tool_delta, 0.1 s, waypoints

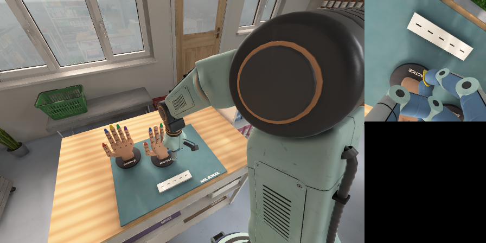R -29 535 363, 1 100 0, -90 1 -45, 13, tips 0 26 99, 7 4 147, -7 4 147. Base. Camera 712, 0 68 73, 100 0 0

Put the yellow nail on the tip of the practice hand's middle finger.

R441517427499501501487t500500500i495500498m504499499 B500500500
